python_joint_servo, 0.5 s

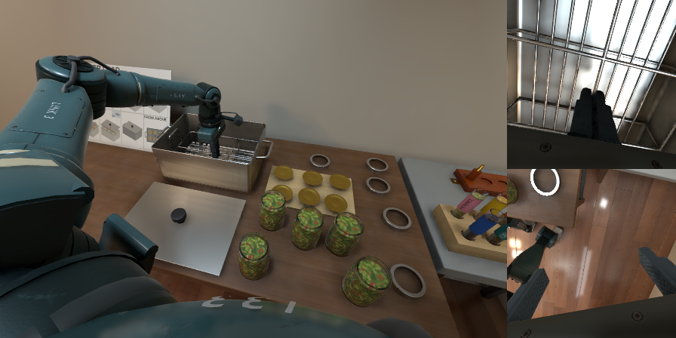R joints 97 67 -80 113 -80 104 6, 397 -299 250, -1 1 -100, 68 -74 -1, 110. L joints 98 59 -123 70 -77 67 -63, 505 469 56, 0 1 -100, -95 -32 0, 3. Torso joints 406. Base. Head 33 43. Camera 99 46 519, 61 40 -68, 55 -83 0
right.servo_j([1.698, 1.162, -1.396, 1.980, -1.392, 1.811, 0.104])
right.gripper.move(0.110)
left.servo_j([1.713, 1.025, -2.141, 1.224, -1.341, 1.177, -1.107])
left.gripper.move(0.003)
torso.move(0.406)
base.move(0.000, 0.000, 0.000)
head.move(0.583, 0.750)

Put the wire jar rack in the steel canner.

right.servo_j([1.698, 1.163, -1.395, 1.981, -1.392, 1.811, 0.104])
left.servo_j([1.718, 1.028, -2.139, 1.219, -1.340, 1.185, -1.113])
left.gripper.move(0.000)
head.move(0.580, 0.750)
